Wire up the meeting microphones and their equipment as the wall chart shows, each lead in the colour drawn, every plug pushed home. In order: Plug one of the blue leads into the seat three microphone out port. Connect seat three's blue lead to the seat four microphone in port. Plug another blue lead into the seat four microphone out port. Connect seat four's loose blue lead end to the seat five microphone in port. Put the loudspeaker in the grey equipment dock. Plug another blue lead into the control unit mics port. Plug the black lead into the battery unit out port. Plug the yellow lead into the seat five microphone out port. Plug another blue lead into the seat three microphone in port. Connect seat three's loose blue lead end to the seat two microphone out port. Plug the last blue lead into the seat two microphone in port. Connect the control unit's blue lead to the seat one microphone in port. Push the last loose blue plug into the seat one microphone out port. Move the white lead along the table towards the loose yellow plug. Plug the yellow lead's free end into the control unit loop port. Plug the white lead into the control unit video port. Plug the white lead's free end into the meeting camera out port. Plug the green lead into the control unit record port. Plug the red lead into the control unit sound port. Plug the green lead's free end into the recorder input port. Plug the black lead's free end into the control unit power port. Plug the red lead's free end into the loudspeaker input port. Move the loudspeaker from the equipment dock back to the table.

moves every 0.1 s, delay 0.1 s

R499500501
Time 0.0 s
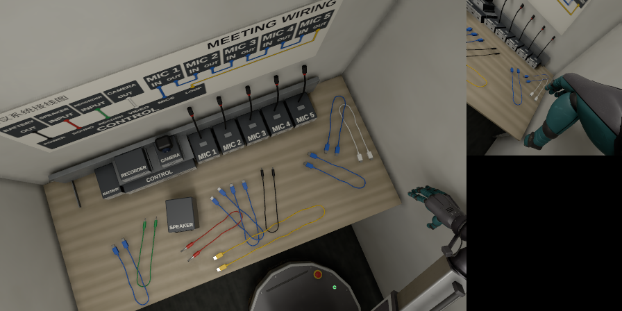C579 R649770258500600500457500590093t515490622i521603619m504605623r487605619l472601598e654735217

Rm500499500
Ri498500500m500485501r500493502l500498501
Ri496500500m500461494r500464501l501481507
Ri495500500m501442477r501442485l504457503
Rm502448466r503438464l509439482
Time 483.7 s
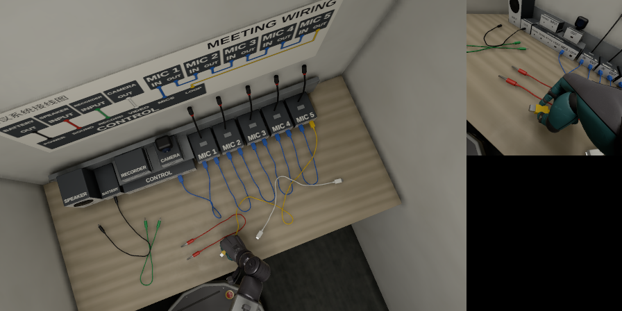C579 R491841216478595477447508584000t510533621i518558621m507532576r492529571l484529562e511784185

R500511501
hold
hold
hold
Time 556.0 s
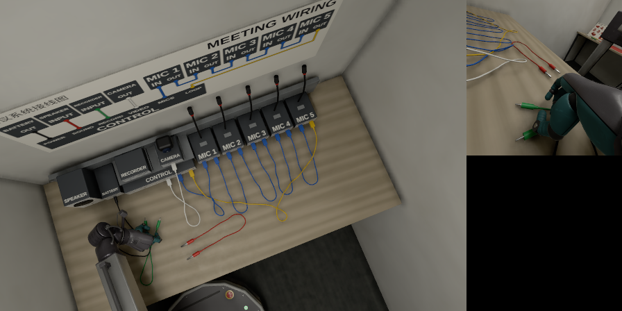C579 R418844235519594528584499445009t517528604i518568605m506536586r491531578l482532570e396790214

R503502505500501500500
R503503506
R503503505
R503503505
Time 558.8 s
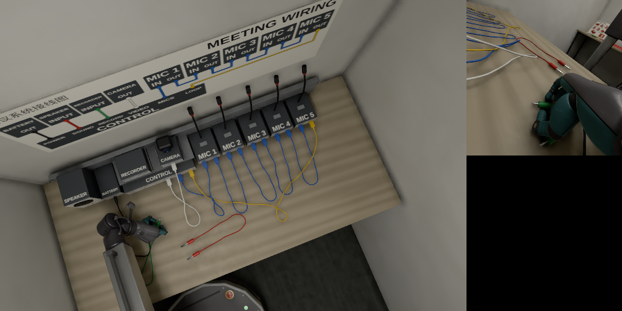C579 R422852242520594528582499443008t518528604i518567605m506536586r491531578l482532570e399797222

Rt500505500i500495500
hold
Ri500496500
Ri501495499
Rt500502500
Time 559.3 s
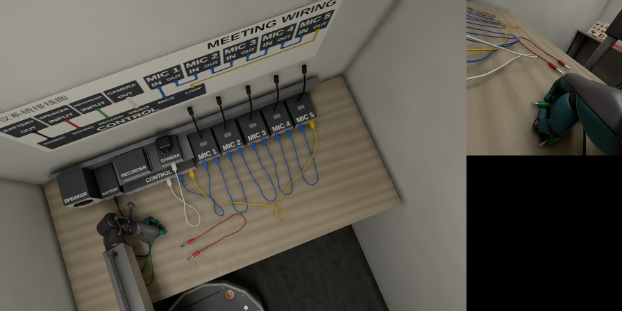C579 R422852242520594528582500443001t518532604i518562604m506536586r491531578l482532570e399797222

Rt500502500i501495499
Rt499503500i500496499
Rt500501500i500499500
Rt500509496i501492495m501499497r500499497l501500498
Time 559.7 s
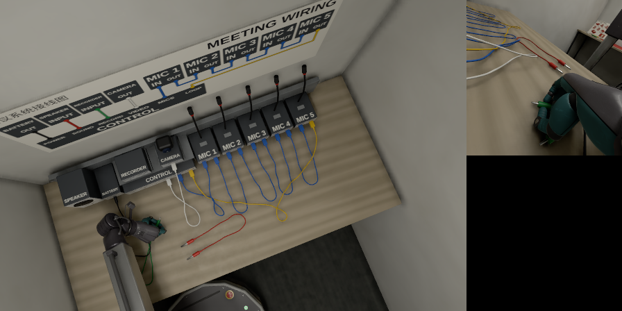C579 R421852243520594528582500443000t518534604i519558604m506536587r491531578l482532570e399797222

Rt501516491i503485489m501498496r500499496l501499496
Rt502519488i504482486m500498496
Ri504484488m500498496r500499496l501499496
Rt502521486i504483488m500498496r500499496l502500496
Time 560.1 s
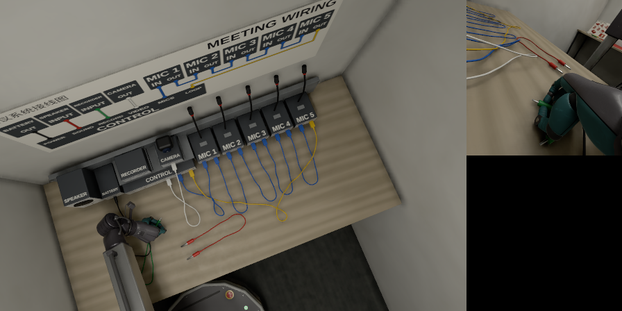C579 R421852242520594528582500443000t519536604i520555601m506534582r492530575l483531566e399797222

Ri503484489m500499496r500499496
Rm500499496r500499496l501500496
Rm500499496r500499496l500499496
Rm500499496l501499502
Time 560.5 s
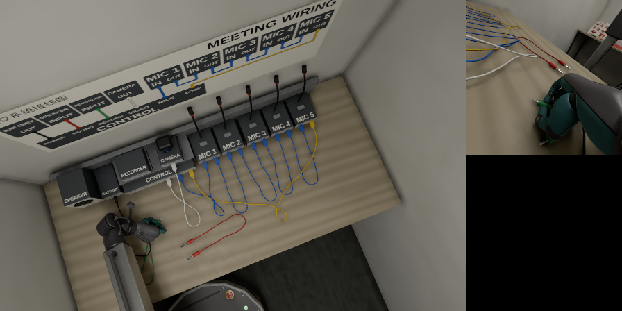C579 R421852242520594528582500443000t519537604i520556602m507532577r492529570l484531560e399797222

hold
hold
Rr500500498
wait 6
R501494501500497500500
R502487503500494500500
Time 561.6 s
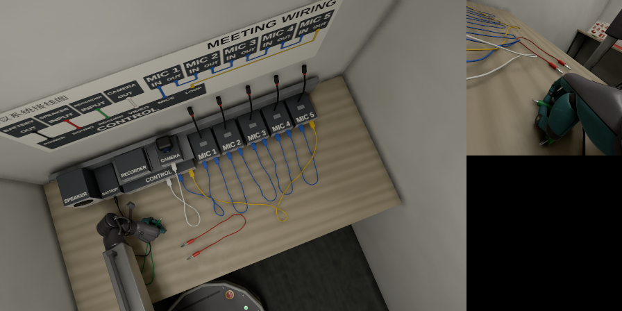C579 R421851243519594528583500444000t519537605i520556602m507532575r492529571l484530562e399796221

R503485508500489500500
R505489514500484500500
R505493517500482500500
R505496518500482500500
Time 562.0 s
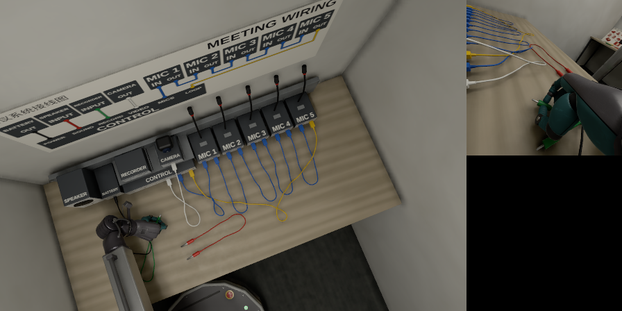C579 R423846247514594531591500459000t519537605i520556603m507532575r492529571l484530562e401793220

R506498519500482500500
R506499519500481500500
R505500518500481500500
R505500518500482500500
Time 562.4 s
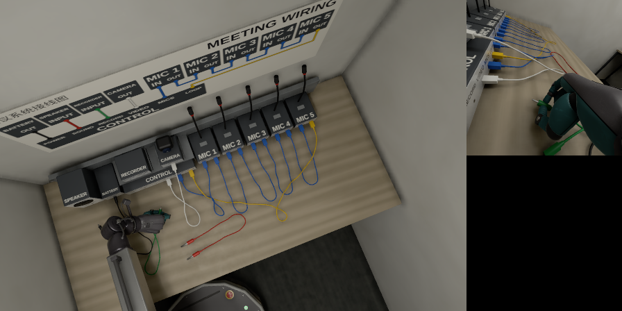C579 R424846255504594533599500488000t519537605i520556603m507532575r492529571l484530562e406791218

R505500519500482500500
R504500520500482500500
R503500519500482500500
R501501519500482500500
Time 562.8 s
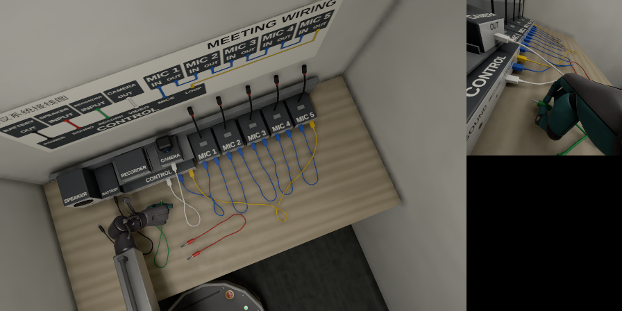C579 R425846263496595532599499514000t519537605i520556603m507532575r492529571l484530562e412791219

R499503519500482500500
R497504519501483500500
R496504516501489500500
R496503513
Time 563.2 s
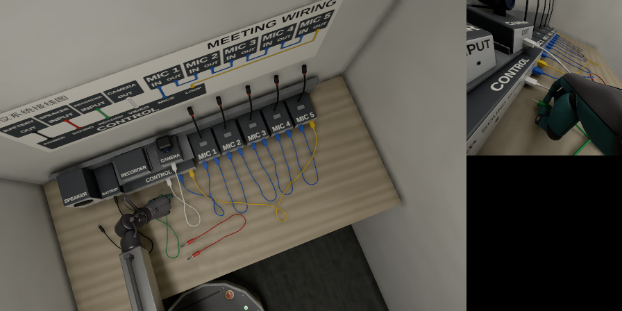C579 R424847270489595530593499536000t519537605i520556603m507532575r492529571l484530562e415793221

R498502507500499501500
hold
hold
hold
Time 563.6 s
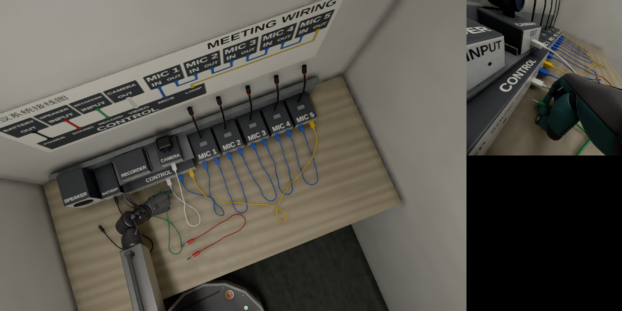C579 R423848272488595530593500537000t519537605i520556603m507532575r492529571l484530562e415793222

hold
R500500501
R500500502
R499500504499499499500
R498500505
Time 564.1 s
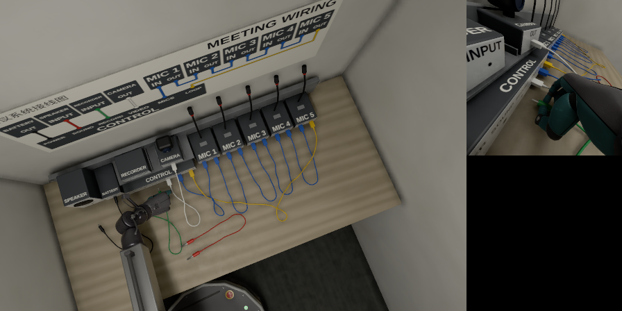C579 R423848272488595530593500537000t519537605i520556603m507532575r492529571l484530562e415793223

R498500505499499500500
R498500505499499500500
R498500506499499500500
R498501505499499500500
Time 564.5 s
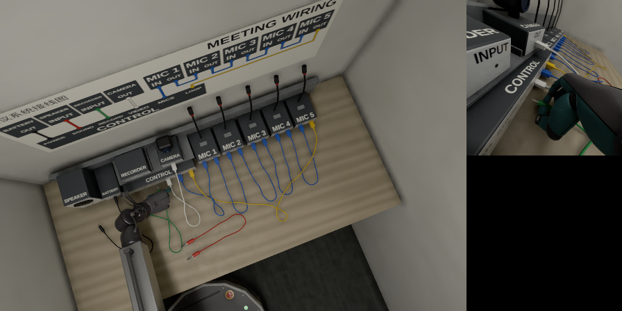C579 R422847274489595529592500538000t519537605i520556603m507532575r492529571l484530562e414793225

R498501505
R498500505
R499500504
R499500503
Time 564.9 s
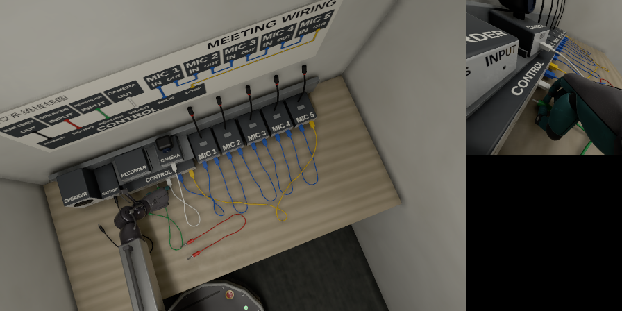C579 R421848276488595528592500539000t519537605i520556603m507532575r492529571l484530562e413793227

R499500503
R499500504
R499500504
R499500504
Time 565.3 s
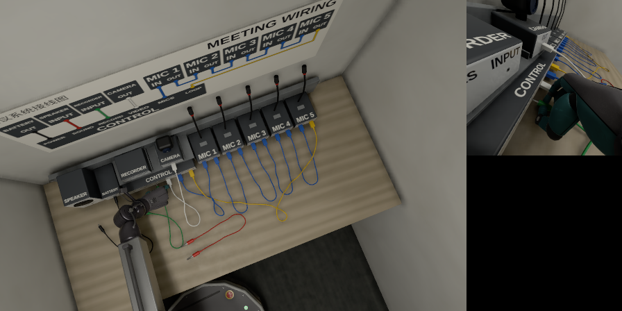C579 R421848277488595528592500539000t518537605i520556603m507532575r492529571l484530562e413793228

R499500503
R499500504
R499500505
R498501505
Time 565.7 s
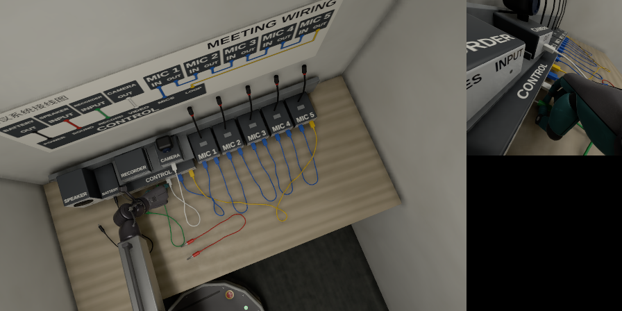C579 R421848279488595528592500539000t518537605i520556603m507532575r492529571l484530562e412793230

R498501505
R498501506
R498500507
R498501508
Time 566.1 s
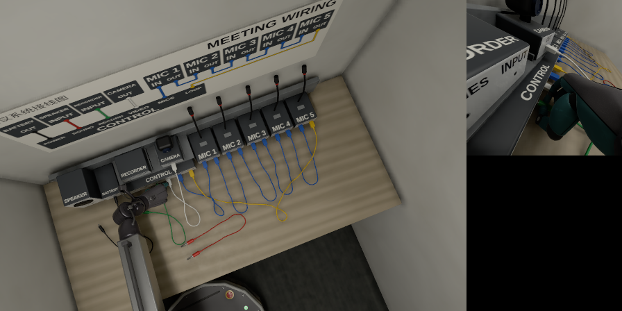C579 R420848280488595528592500538000t518537605i520556603m507532575r492529571l484530562e412793231

R498501508
R498501507
hold
R499501506
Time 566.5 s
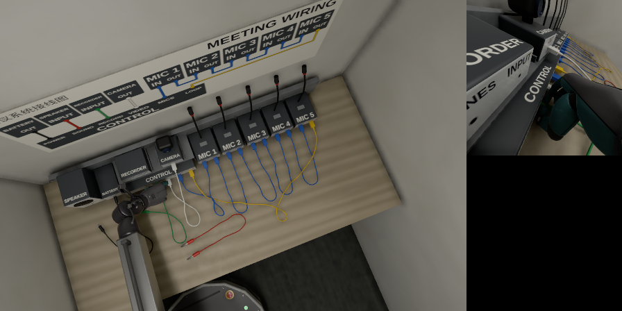C579 R419848281488595528592500538000t517537604i520556603m507532575r492529571l484530562e411793232

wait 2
R500501504t502510493i501491494r500500499l500500501
R500501503t501500500i500499500r499500500l500500499
R500501502t500499500i499501500r500500499l501500500
R500501503r500500499l501500500
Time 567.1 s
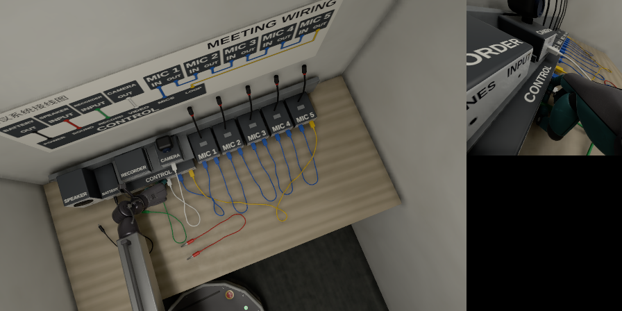C579 R420848281488595529593500538000t517537605i524556603m507532575r492529571l484529562e411793232

R501502501t500499499i499501500r501500500l500500501
R501500500t500499499
R502495498t501495500i499505501m500500501
R503488497t501491499i498510502m500502506r499501503l500500503
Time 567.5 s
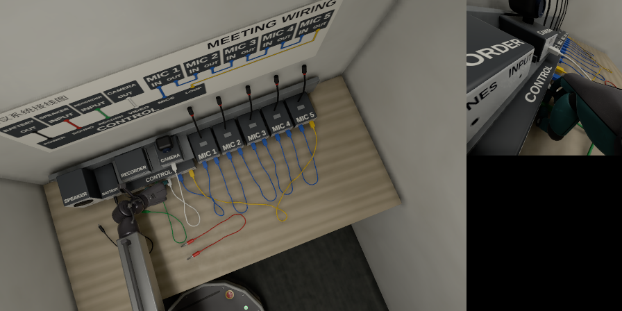C579 R419847281488595528592500539000t516535605i520558603m507532575r493529571l484529562e412792231

R503482495t501491501i497510502m500503509r499502505l499502505
R502481495t501496499i498505501m500503509l499502505
R501488497t501500500m500503506r499501503
R501496499m500501503r499501502l500501503
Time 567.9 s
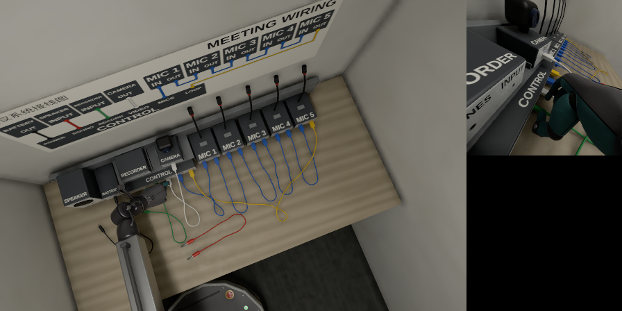C579 R420841279488595528592500539010t517526604i518568605m507534584r492531576l483531567e413787229

Rm500501502
Rl500501502
R501500499l500501502
R507496491500499500500l500501502
R514492483500496500500
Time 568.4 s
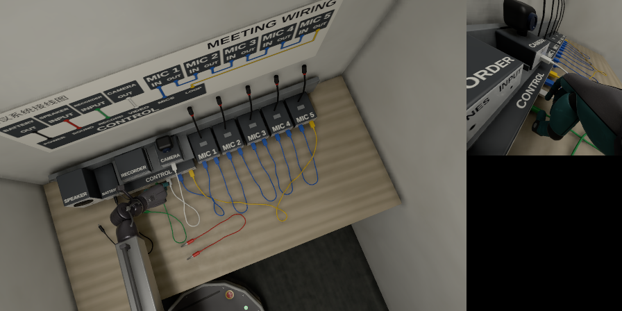C579 R421840278488595528592500539009t518528604i518567605m507536586r491532578l482532569e414786228

R517492479500490500500
R516494480500484500500
R516496481500481500500
R516498482501480500500
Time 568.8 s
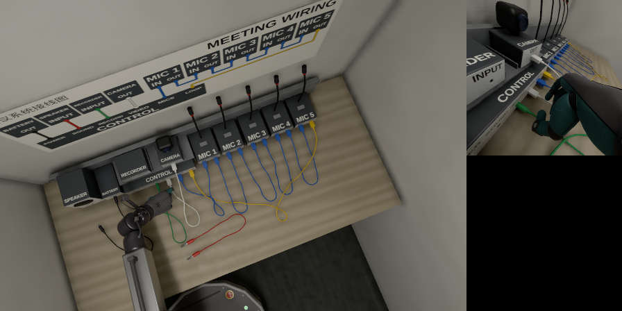C579 R427837271485595526586500551009t518528604i518567605m507536586r491532578l482532570e422784219

R516499482501480500500
R516500481500480500500
R516500481500481500500
R516500481500480501500
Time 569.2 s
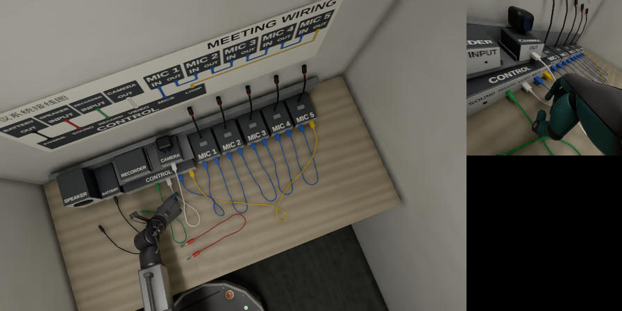C579 R433837263478595522568499573009t518528604i518567605m507536586r491532578l482532570e435783207

R516500482500480501500
R516500482500480501500
R515501482500481500500
R515501482500481500500
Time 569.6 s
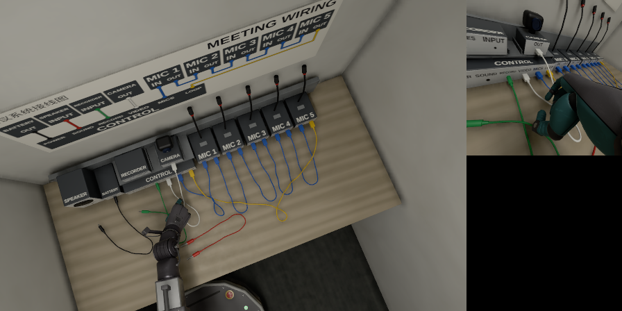C579 R439837255472595514545500589009t518528604i518567605m507536586r491532578l482532570e450782198

R515501482500480500500
R515501482500480501500
R515502482500480501500
R515503482500480500500
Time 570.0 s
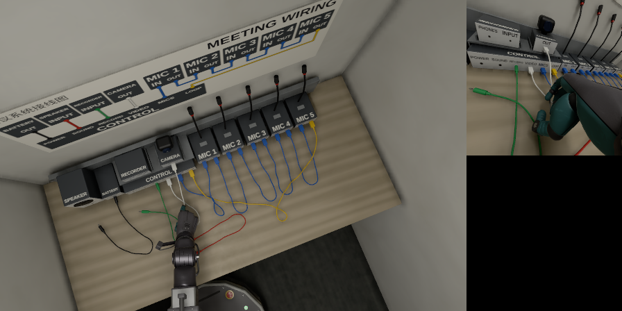C579 R446837246468595506515499599009t518528604i518567605m507536586r491532578l482532570e466782191

R514505483500479500500
R514506483500479501500
R514507483500480501500
R514508483500480500500
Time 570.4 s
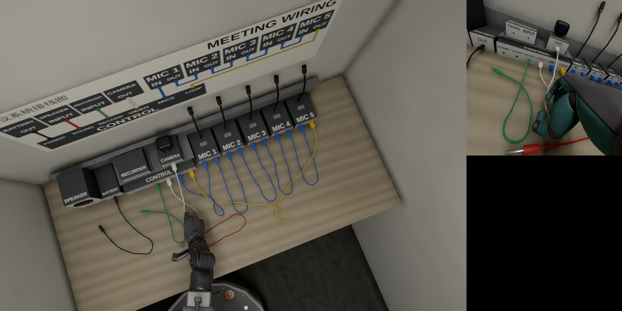C579 R453839238467594497486499599009t518528604i518567605m507536586r491532578l482532570e477784189

R513510484499480500500
R513510485499480500500
R511509486499482500500
R509507489500486501500
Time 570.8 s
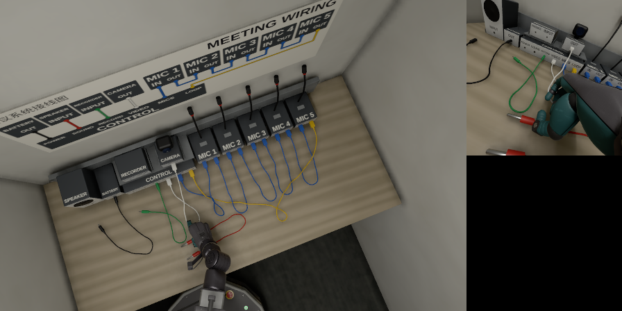C579 R458843231469594487459499591009t518528604i518567605m507536586r491532578l482532570e486787191

R505504494
R502502498499497500500
hold
R500500501
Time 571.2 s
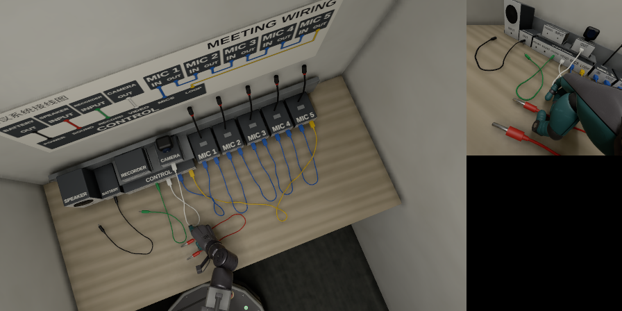C579 R460844228470594484450499587009t518528604i518567605m507536586r491532578l482532570e489788191

hold
hold
R491501496
R482502491
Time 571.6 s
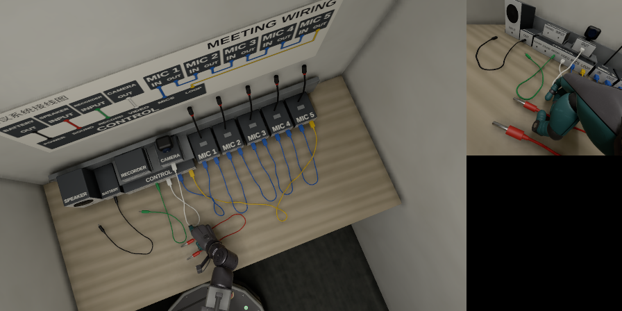C579 R459844227470594484450499587009t518528604i518567605m507536586r491532578l482532570e488788191

R473503486
R469503484
R468503484500499500500
R471503487
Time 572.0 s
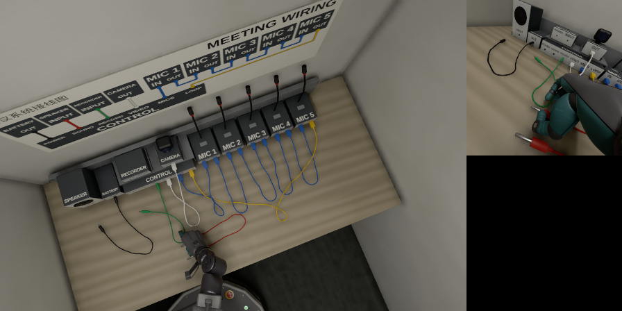C579 R449845221470594484450499587009t518528604i518567605m507536586r491532578l482532570e481788186

R477502489
R485502492499500500500
R492501496
hold
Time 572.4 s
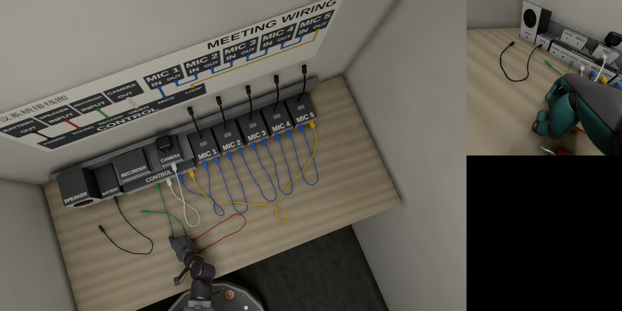C579 R441846217471594483450500586009t518528604i518567605m507536586r491532578l482532570e473789181

hold
hold
R500501502
R499503503
R499504504
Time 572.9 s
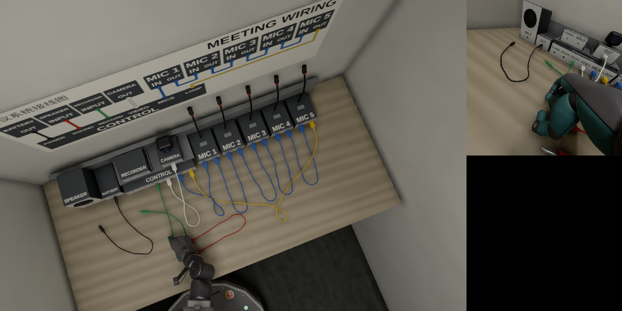C579 R440846217471594483450500586009t518528604i518567605m507536586r491532578l482532570e472789182

R499504503
R499505500500499501500
R499505498
R499505498
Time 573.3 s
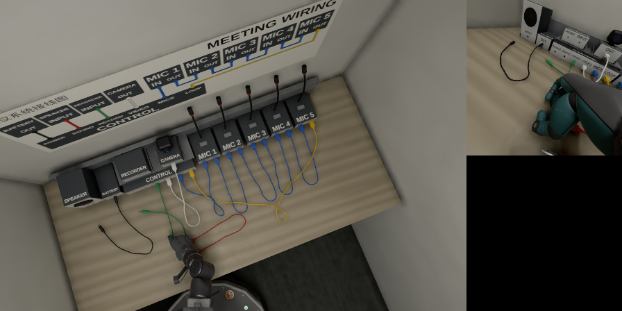C579 R440848217470594483449499586009t518528604i518567605m507536586r491532578l482532570e472790182

R499505498
R500506498
R500505498
R500505498
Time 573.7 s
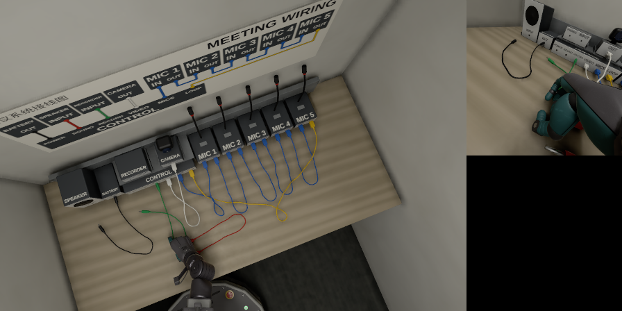C579 R440850216470594483449499586009t518528604i518567605m507536586r491532578l482532570e472792181

R500505499
R500504500
R500503501
hold
R500503501
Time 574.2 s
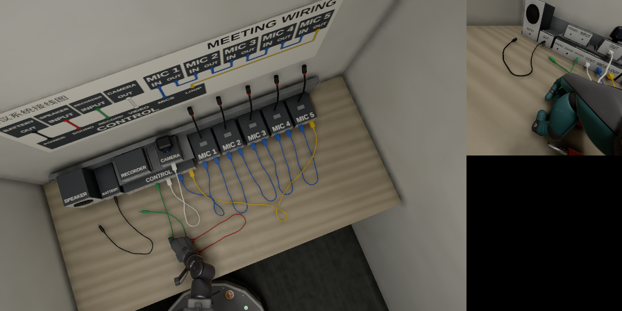C579 R440852216470594483449499586009t518528604i518567604m507536586r491532578l482532570e472794181

Rt499501500i500500501
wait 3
R502501501500500500500
R504500503
R505500504t499500500i499501501
R505500504
